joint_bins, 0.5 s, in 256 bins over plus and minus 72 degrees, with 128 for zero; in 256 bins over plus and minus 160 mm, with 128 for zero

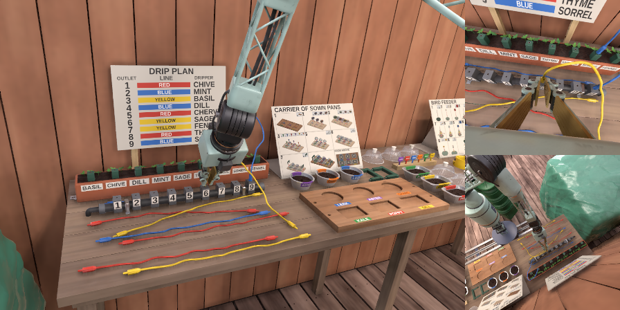R joints 54 54 110 -125 26 158, 465 -793 95, 1 -61 -79, -100 -1 -1, 11. Torso joints 266. Base. Camera 774 166 602, -35 -85 -38, -93 36 6

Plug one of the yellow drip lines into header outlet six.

129 129 126 128 128 127 0 128 128 128 128
